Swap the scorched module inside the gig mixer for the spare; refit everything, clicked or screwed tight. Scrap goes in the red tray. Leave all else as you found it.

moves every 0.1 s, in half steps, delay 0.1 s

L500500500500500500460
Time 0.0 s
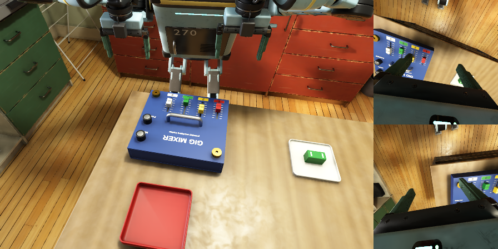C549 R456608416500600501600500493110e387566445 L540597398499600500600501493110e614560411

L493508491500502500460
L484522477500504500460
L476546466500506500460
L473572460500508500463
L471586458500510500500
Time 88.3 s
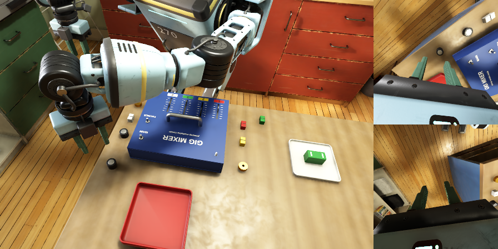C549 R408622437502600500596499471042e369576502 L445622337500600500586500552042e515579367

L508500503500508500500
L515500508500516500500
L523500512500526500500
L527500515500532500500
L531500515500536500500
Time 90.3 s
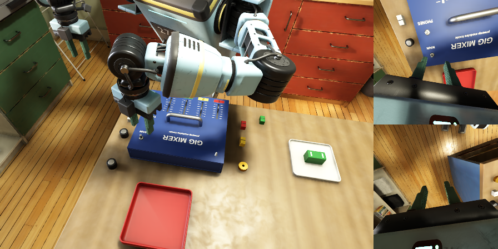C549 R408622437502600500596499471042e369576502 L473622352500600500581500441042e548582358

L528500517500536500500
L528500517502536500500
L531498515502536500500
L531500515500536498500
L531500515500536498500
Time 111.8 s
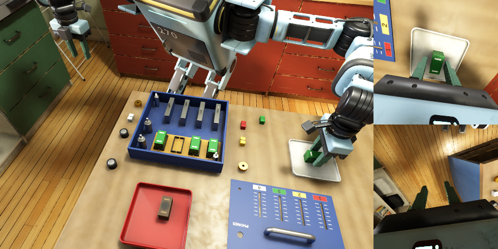C549 R408622437502600500596499471042e369576502 L598644341499600501520499598042e630587411

L500500500500500500460
L500500500500500500464
hold
L500496500
L500476500
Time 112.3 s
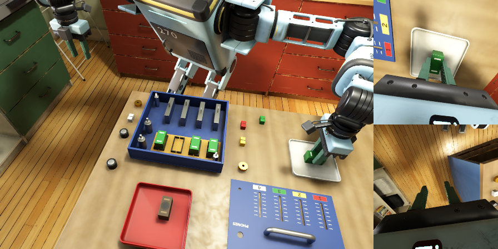C549 R408622437502600500596499471042e369576502 L598644341499600501520499598025e630587411

L498452500
L492436501500508500500
L482432502500516500500
L457442506500526500500
L433458509500534500500
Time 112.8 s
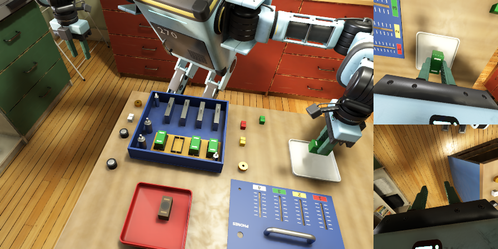C549 R408622437502600500596499471042e369576502 L593628342499600500531500595025e629586409

L419472510500538500500e484508462
L413482509500538500500
L412488511500538500500
L412492511500538500500
L412494511500538500500
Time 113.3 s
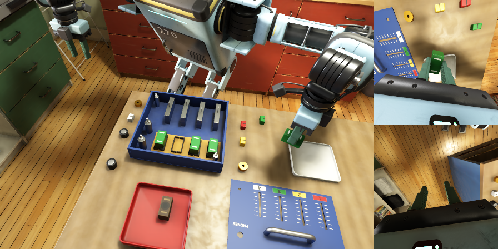C549 R408622437502600500596499471042e369576502 L570623345500600500563500578025e623587397

L410496511500538502500
L410498511500538502500
L410498511500538500500
L412498511500536500500
L412500511500536500500
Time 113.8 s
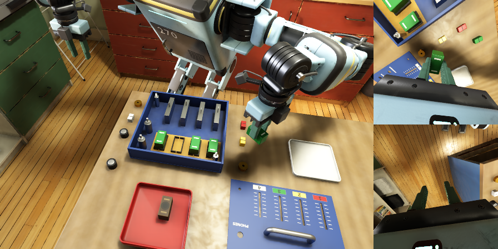C549 R408622437501600500596499471042e369576502 L548623347500600500584500554025e614588385

L412502511500538500500e443498448
L411502509500538502500e439494449
L411502509500538502500
L412502511500538500500
L410500511500538500500
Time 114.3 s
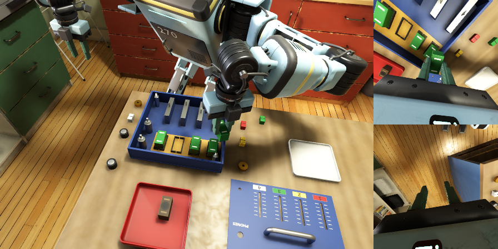C549 R408622437501600500596499471042e369576502 L521623351500600500598500518025e594588368

L410502511502536502500
L412502511500536502500
L417502509500536502500e423498472
L433500507500530500500e438492481
L453498505500520500500
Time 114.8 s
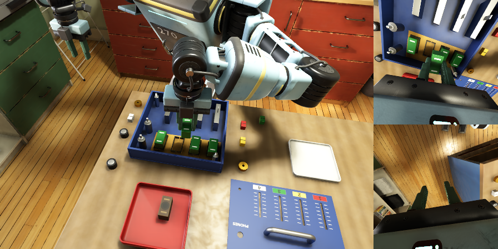C549 R408622437502600500596499471042e369576502 L499624353500600501599500485025e573589360

L476500503500510502500
L494506501
hold
L500498500
hold
hold
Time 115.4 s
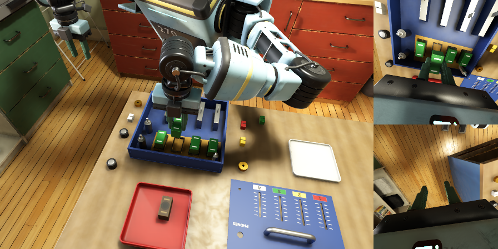C549 R408622437502600500596499471042e369576502 L496624354499600501598501481025e571588359

hold
L500520500
L500544502498502500500
L502560502
L500564500
L500562500
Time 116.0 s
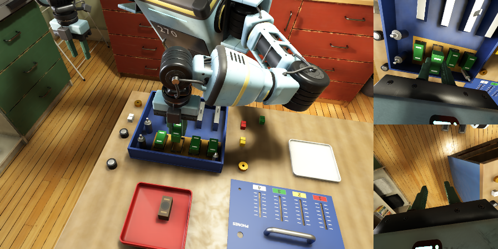C549 R408622437502600500596499471042e369575502 L496632354499600500598501480025e572592360

L500558500
L500546500
L500546500
L498546500
hold
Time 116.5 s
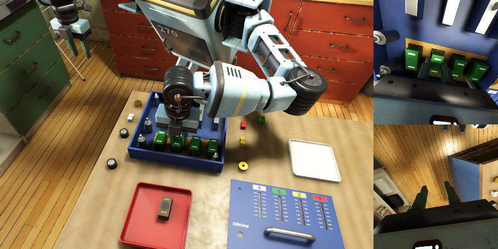C549 R409622437501600500596499471042e369575502 L496643354499600499598501480025e573597360

hold
hold
L498520500
L498510500
L498504500
L498498500e498494500
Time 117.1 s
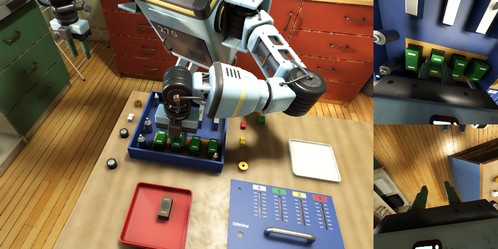C549 R408622437502600500596499471042e369576502 L496643354499600499598501480025e573597360

L498496500e498488498
L498494500e496490498
Le496498500
hold
hold
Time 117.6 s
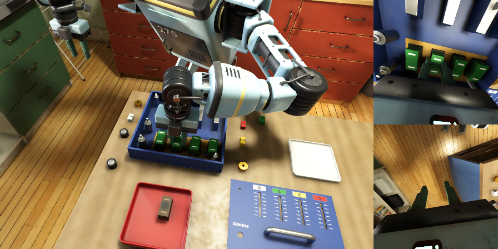C549 R408621437501600500596499471042e369575502 L496643354499600500598501480025e573595360

hold
L500500500500500500500
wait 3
L500500500500500500512
hold
hold
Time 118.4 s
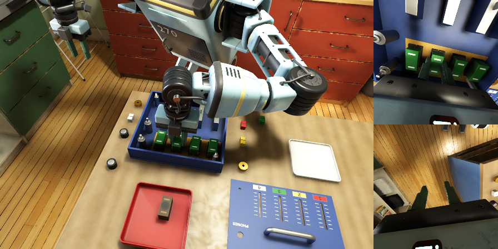C549 R408622437502600500596499471042e369575502 L496643354499600499598501480036e573596360

hold
L500498500
L500480500502500500500
L500456502
L498436500
L500430500500502498500
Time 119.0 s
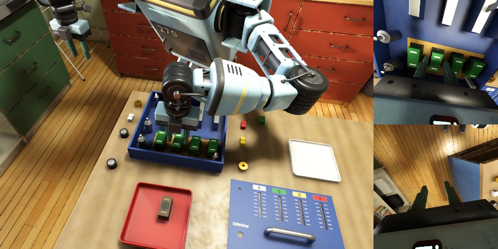C549 R408622437502600500596499471042e369575502 L496638354499600500598501480037e573594360

L511440487500512498500
L527454473500526500500
L543472458500532500500
L552486449500536500500
L556498446500536500500e537494512
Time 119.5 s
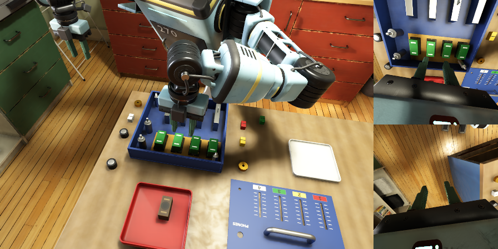C549 R408622437502600500596499471042e369575502 L501624349499600500594501465037e575589360

L556502446500536500500e539496514
L554504445500536500500e531498511
L554506445500538498500e527500511
L554508445500538500500e525502511
L554508445500536500500e523500510
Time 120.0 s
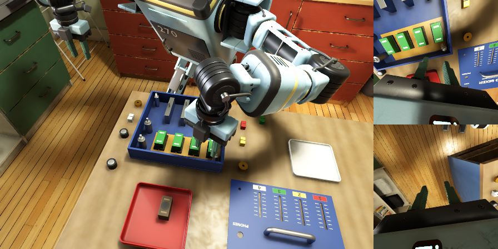C549 R408622437502600500596499471042e369575502 L517624332500600501574501432037e586588364

L556512446500536500500e519500508
L554510447498538500500
L554510447498538500500
L552512445500536500500
L554514445500536500500
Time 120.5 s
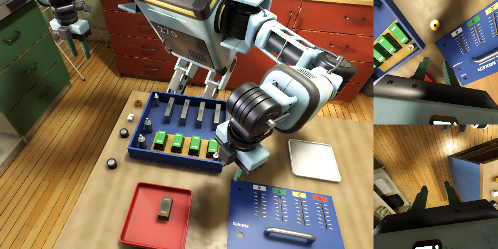C549 R408622437502600500596499471042e369576502 L532627318500600501547501412037e590589366

L554514445500538500500
L554512445498538500500
L554514445498536500500
L554514447500536500500
L552514447500538500500
